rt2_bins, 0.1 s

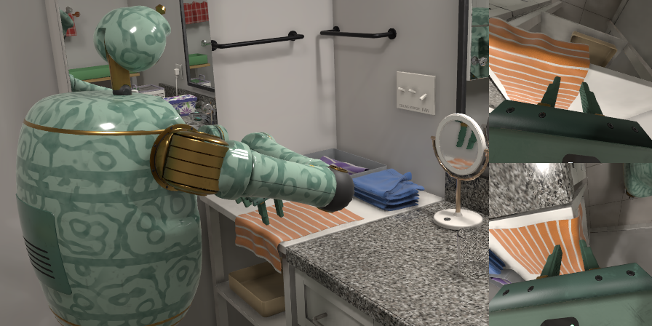R 464 16 928, 27 13 -95, -95 20 -24, 34. L 507 187 919, 36 -10 -93, 17 98 -4, 38. Base. Camera -528 -1093 1508, 61 74 -28, 76 -65 -7

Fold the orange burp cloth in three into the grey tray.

0 129 128 127 128 129 129 164 129 127 128 134 128 115 167 128 128 128
